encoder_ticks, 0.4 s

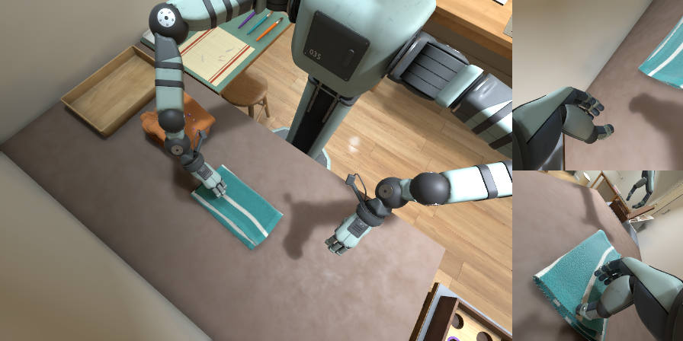R joints 85 30 61 78 26 -26 -122, 499 -85 823, -1 4 -100, 1 100 4, 57, tips 12 4 104, 17 74 105, 3 74 105, -11 75 102. L joints 125 78 36 134 38 38 -54, 425 294 934, 9 0 -100, -100 3 -9, 27, tips 13 -20 104, 18 -59 105, 4 -60 105, -11 -60 103. Torso joints 779. Base. Camera 651 145 1616, -32 -18 -93, -63 78 7
3013,2394,2744,2935,2342,1752,665,57,12,4,104,17,74,105,3,74,105,-11,75,102,3470,2938,2463,3574,2481,2479,1433,27,13,-20,104,18,-59,105,4,-60,105,-11,-60,103,779,0,0,2048

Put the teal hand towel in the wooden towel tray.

2989,2365,2736,2904,2326,1761,662,64,12,1,104,17,77,105,3,78,105,-11,78,102,3470,2938,2463,3574,2481,2479,1433,28,13,-19,104,18,-60,105,4,-60,105,-11,-60,102,779,0,0,2048
